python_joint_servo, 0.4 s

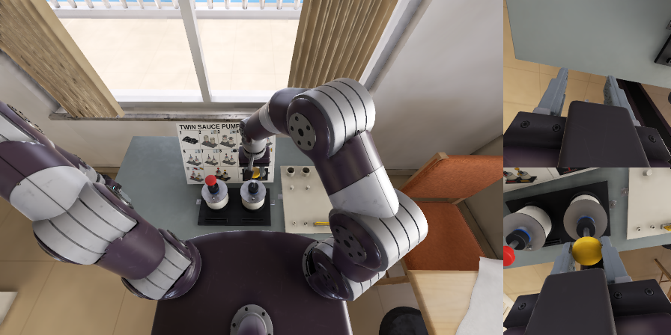R joints -30 12 33 98 -1 37 31, 373 -7 255, 0 -2 -100, 0 -100 2, 40. L joints 52 22 23 107 0 28 -51, 274 467 214, -1 -1 -100, 2 -100 1, 54. Torso joints 816. Base. Head 0 58. Camera 11 3 869, 53 0 -85, 0 -100 0
right.servo_j([-0.530, 0.215, 0.573, 1.705, -0.020, 0.654, 0.542])
right.gripper.move(0.040)
left.servo_j([0.915, 0.389, 0.407, 1.875, 0.004, 0.481, -0.894])
left.gripper.move(0.054)
torso.move(0.816)
base.move(0.000, 0.000, 0.000)
head.move(0.001, 1.014)

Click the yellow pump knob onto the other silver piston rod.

right.servo_j([-0.535, 0.221, 0.579, 1.704, -0.014, 0.642, 0.541])
right.gripper.move(0.030)
left.servo_j([0.916, 0.390, 0.407, 1.874, 0.005, 0.482, -0.896])
